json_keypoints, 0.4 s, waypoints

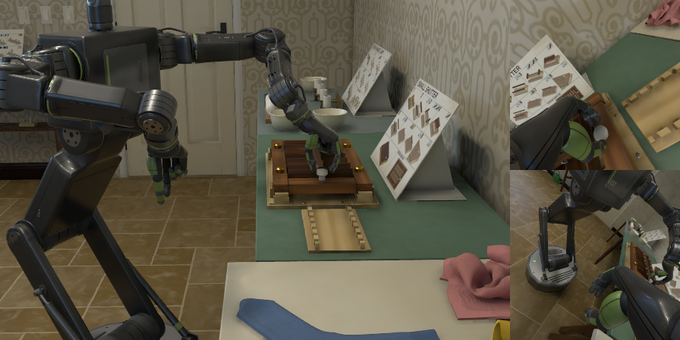R 424 -280 151, 0 0 -100, -54 84 0, 26, tips 15 26 124, 23 68 126, 7 67 125, -10 41 66, -21 39 60. L 559 226 91, 0 -1 -100, -86 -51 1, 32, tips 15 -23 124, 24 -71 126, 6 -70 126, -10 -41 58, -22 -40 53. Base. Camera 1229 -1243 588, -49 82 -30, 86 51 -2
{"right": {"points": [424.1, -279.8, 271.1, 436.6, -299.6, 151.1, 411.8, -260.5, 151.0], "thumb": [14.7, 26.2, 124.3], "index": [23.4, 67.8, 125.6], "middle": [6.6, 67.2, 125.1], "ring": [-10.0, 40.6, 66.2], "little": [-21.0, 38.7, 59.7]}, "left": {"points": [559.2, 227.1, 210.7, 536.3, 212.3, 90.9, 581.5, 239.0, 90.5], "thumb": [14.9, -23.0, 124.5], "index": [24.1, -70.7, 125.9], "middle": [6.2, -70.4, 126.0], "ring": [-9.8, -40.9, 58.1], "little": [-21.7, -39.7, 52.8]}, "base": [0.0, 0.0, 0.000]}

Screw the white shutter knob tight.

{"right": {"points": [424.2, -280.2, 271.0, 436.5, -299.9, 151.1, 412.1, -261.2, 151.0], "thumb": [14.9, 26.1, 124.3], "middle": [6.6, 66.6, 125.2], "ring": [-10.1, 40.8, 64.7], "little": [-20.7, 38.6, 59.7]}, "left": {"points": [558.8, 226.4, 202.1, 549.4, 200.3, 82.4, 566.6, 250.4, 81.8], "thumb": [15.0, -22.9, 124.5], "index": [23.7, -70.6, 125.9], "middle": [6.2, -70.4, 124.9], "ring": [-10.0, -40.0, 65.1], "little": [-20.8, -39.6, 58.5]}, "base": [-0.1, -0.1, 0.000]}
